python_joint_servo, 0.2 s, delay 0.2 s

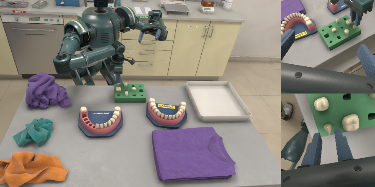R joints 88 52 -83 126 -87 95 30, 359 -177 90, 0 1 -100, 70 -71 0, 24. L joints 52 45 -21 136 -92 73 -17, 372 73 276, 36 -82 -44, -90 -18 -39, 110. Torso joints 318. Base. Camera 1112 -986 870, -45 64 -62, 77 63 8
right.servo_j([1.540, 0.907, -1.443, 2.199, -1.526, 1.654, 0.517])
right.gripper.move(0.024)
left.servo_j([0.912, 0.786, -0.367, 2.376, -1.605, 1.272, -0.294])
left.gripper.move(0.110)
torso.move(0.318)
base.move(0.000, 0.000, 0.000)

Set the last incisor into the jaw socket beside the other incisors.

right.servo_j([1.494, 0.904, -1.472, 2.200, -1.588, 1.618, 0.516])
